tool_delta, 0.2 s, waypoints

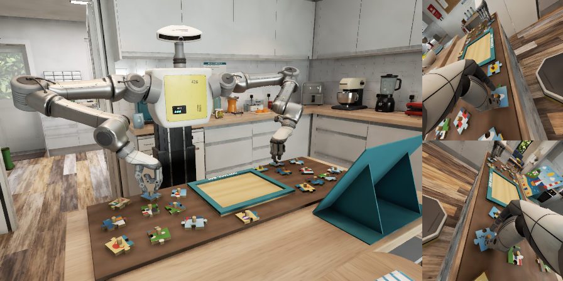R -221 364 807, 0 100 0, 98 0 18, 10, tips 15 32 135, 17 69 135, 7 47 81, -11 43 72. L 295 363 1102, 0 100 0, 70 0 72, 10, tips 16 -32 134, 17 -69 135, 7 -47 81, -11 -44 71. Base. Camera 412, -1 24 97, 100 3 0

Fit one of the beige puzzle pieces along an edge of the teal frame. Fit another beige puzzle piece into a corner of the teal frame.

R500499507500500500494t501506500i500496500m500500500r500500500 L500500508500500500495t501494500i500503500m500500500r500500500 B500500500
